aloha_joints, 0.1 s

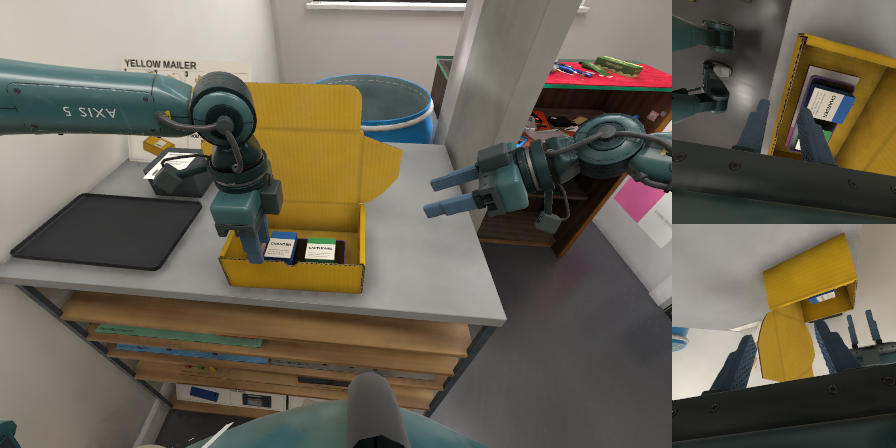R joints 101 56 -106 102 -44 38 -52, 507 -115 1006, 21 79 -58, -96 27 1, 64. L joints 111 42 -109 114 -77 80 -20, 407 156 968, 0 0 -100, 100 4 0, 32. Torso joints 366. Base. Head 6 43. Camera 112 8 1300, 73 7 -68, 10 -100 0
[1.942, 0.735, -1.898, 1.989, -1.348, 1.400, -0.342, 0.29, 1.754, 0.974, -1.858, 1.778, -0.776, 0.663, -0.913, 0.58, 0.366, 0.000, 0.000, 0.000, 0.100, 0.749]

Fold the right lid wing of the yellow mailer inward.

[1.934, 0.735, -1.903, 1.987, -1.354, 1.396, -0.344, 0.29, 1.755, 0.973, -1.858, 1.777, -0.775, 0.664, -0.913, 0.58, 0.366, 0.000, 0.000, 0.000, 0.101, 0.750]
